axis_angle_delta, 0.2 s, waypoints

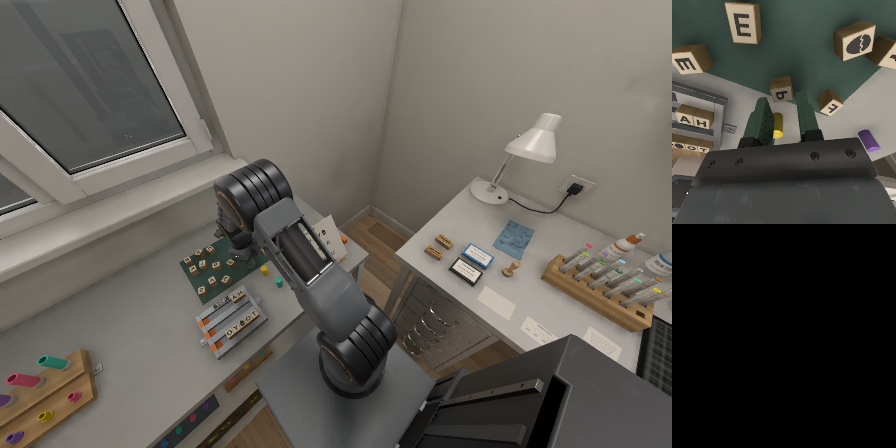R 526 25 48, 0 0 -100, 58 -82 0, 30. Base. Camera -3 113 742, 48 -45 -75, -69 -73 0

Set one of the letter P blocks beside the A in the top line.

position: 0.0 0.0 -1.5; rotation: -0.18 -0.54 -0.82 0.1
base: 0.1 0.0 0.0
